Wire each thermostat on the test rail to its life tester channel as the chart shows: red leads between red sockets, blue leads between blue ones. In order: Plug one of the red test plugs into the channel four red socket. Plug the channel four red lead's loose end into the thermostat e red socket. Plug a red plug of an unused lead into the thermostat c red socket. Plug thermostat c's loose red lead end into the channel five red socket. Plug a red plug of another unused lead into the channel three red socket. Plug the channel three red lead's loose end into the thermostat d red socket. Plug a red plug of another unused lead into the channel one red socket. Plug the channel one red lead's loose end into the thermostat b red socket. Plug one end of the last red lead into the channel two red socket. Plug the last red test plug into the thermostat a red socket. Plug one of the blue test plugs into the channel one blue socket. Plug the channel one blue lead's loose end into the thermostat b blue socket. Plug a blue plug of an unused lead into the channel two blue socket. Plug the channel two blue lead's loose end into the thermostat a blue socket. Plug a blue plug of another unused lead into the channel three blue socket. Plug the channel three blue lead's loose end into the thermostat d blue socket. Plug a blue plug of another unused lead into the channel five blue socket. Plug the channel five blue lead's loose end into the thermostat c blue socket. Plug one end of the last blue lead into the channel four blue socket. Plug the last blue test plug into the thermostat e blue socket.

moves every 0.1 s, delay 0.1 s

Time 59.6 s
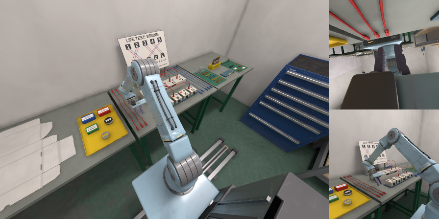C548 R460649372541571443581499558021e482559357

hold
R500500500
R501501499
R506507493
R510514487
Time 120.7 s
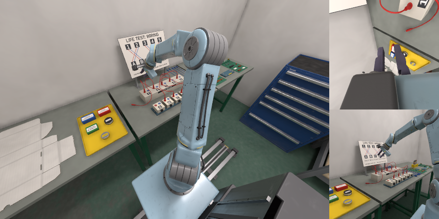C548 R462597420445576535553564445021e529532336

R490502488479519511500
R490503488480519510500
R490505488480518510500
R490507488479518509500
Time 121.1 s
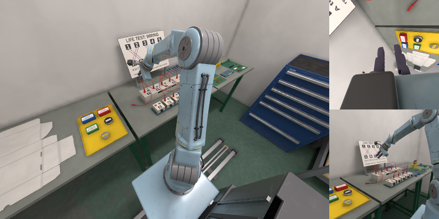C548 R458599415442576528523548415021e525531335

R491509488479518508500
R491512489479518508500e496502504
R492516491479518508500e498504507
R495519494481517506500e497505509
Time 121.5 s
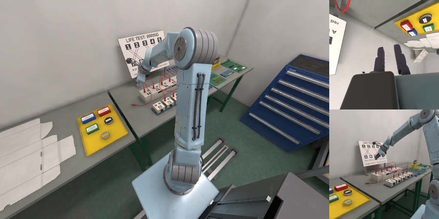C548 R454604410439577519492518402021e522531336

R497520496484514505500
R499529498488510503500
R500544500494505502500
R499552500
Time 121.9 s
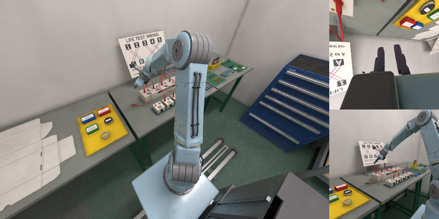C548 R453618409437576515477500403021e522536343

R499556500500500500500
R496552500
R492544502500500500500
R490534503
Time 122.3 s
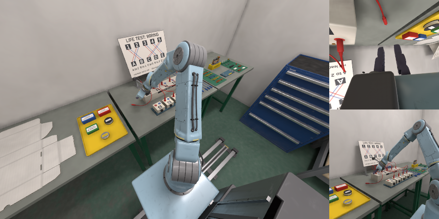C548 R451640410437576515476500403021e524547357

R488526502
R491515501
hold
R500501501
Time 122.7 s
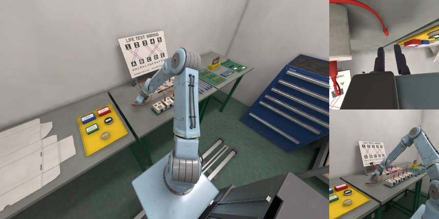C548 R448648411437576515476500403021e523553362

hold
R500500500
R496504500500501500500
R489512503500503500500
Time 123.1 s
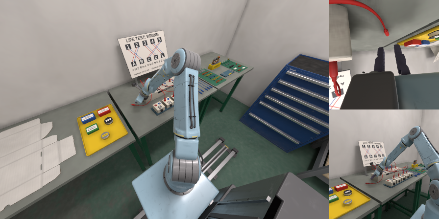C548 R447648411437576516476500403021e522553363

R484518505500504500500
R484520504500504500500
R486519503500503500500
R488516503
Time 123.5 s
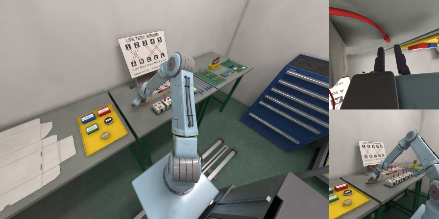C548 R440657413438576519471500404021e518560368

R492513503
R495510502
R497506501
R499502500
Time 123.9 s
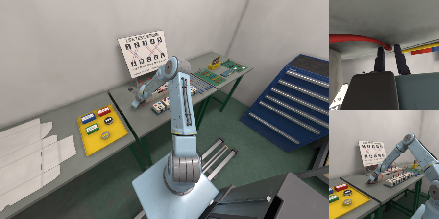C548 R438661414438576519470500405021e516564371

R500501500
hold
R500501500500501500479
hold
hold
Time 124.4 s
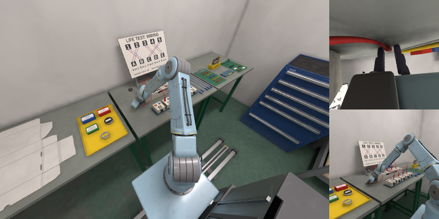C548 R437661414438576520469500405012e516565371

hold
hold
hold
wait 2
R505488499
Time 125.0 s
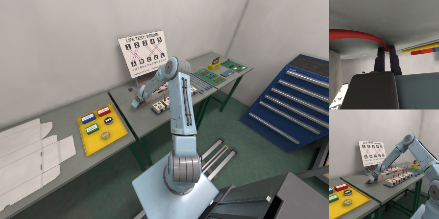C548 R438661414438576520469500405010e516565371

R509475497
R510461497e501469477
R508454497e498465471
R506446498e493462465
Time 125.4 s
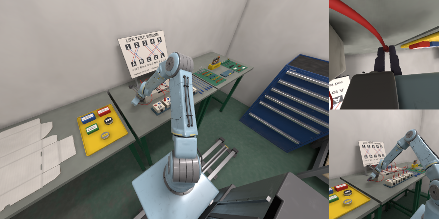C548 R441649413438576520469500405010e517552361

R504441498e491464462
R502438500e491467462
R502440499e492473465
R504441500503500499500e496476466
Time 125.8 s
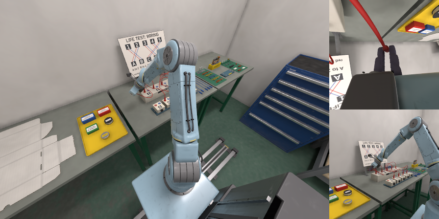C548 R443622412438576520470500405010e513537344

R508448501507500497500
R515457502513500494500
R522467502519500491500
R530480499523500486500
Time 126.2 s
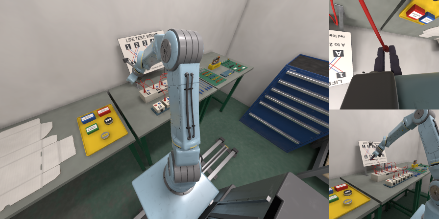C548 R448601412443576531470516406010e514528329

R535492497523499483500
R534497494522496480500
R531499492519494478500
R527499490517491477500
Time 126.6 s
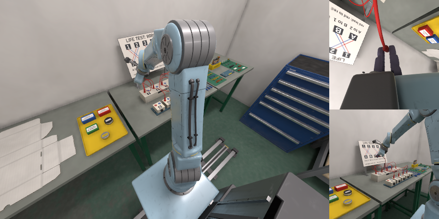C548 R462597410462574555484553417010e513523315

R525499489515488476500
R523501489512486476500
R521503490511484477500
R519504491510482479500
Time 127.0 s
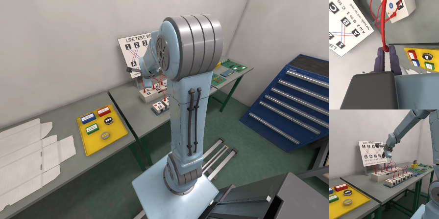C548 R473597405476572565521569431010e512520306

R517506491509481479500
R515509492508480479500
R512512493508479481500
R510514495508478482500
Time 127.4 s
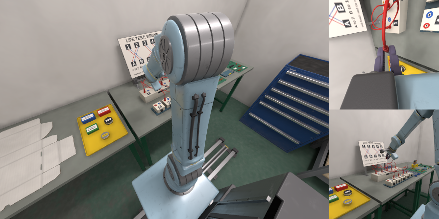C548 R480600402479570568560564453010e515520303

R508515496508478483500
R506516497508477483500
R504517497508476484500
R502518497509476484500
